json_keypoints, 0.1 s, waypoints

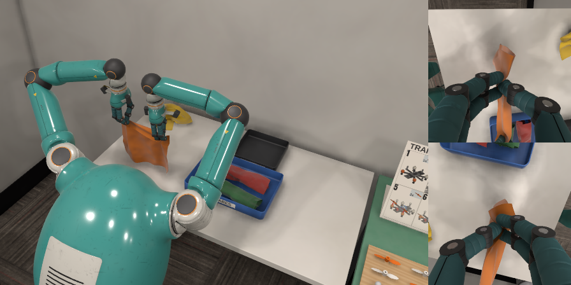R 389 42 202, 10 -7 -99, -97 -24 -8, 0, tips 0 -6 145, 12 4 146, -12 4 147. L 382 196 229, 14 2 -99, 98 -11 14, 0, tips 0 7 145, 12 -3 147, -12 -3 146. Base. Camera -632 -590 1163, 71 29 -64, 42 -91 5
{"right": {"points": [376.9, 50.4, 321.0, 398.7, 44.5, 202.7, 379.4, 39.8, 201.1], "thumb": [0.0, -5.9, 145.0], "index": [11.5, 3.7, 146.4], "middle": [-11.5, 4.4, 147.3]}, "left": {"points": [365.0, 193.5, 348.0, 391.7, 194.8, 230.6, 372.1, 197.1, 227.9], "thumb": [0.0, 6.6, 145.2], "index": [11.5, -2.9, 146.5], "middle": [-11.5, -3.1, 146.1]}, "base": [0.0, 0.0, 0.000]}

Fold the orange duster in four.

{"right": {"points": [376.1, 49.8, 321.4, 398.9, 44.6, 203.3, 379.5, 40.0, 201.4], "thumb": [0.0, 19.7, 128.7], "index": [11.5, -15.7, 135.1], "middle": [-11.5, -19.0, 134.3]}, "left": {"points": [364.8, 194.2, 347.2, 391.9, 195.1, 229.9, 372.2, 197.5, 227.1], "thumb": [0.0, -18.8, 129.6], "index": [11.5, 17.6, 135.1], "middle": [-11.5, 15.4, 135.6]}, "base": [0.5, -0.8, 0.000]}
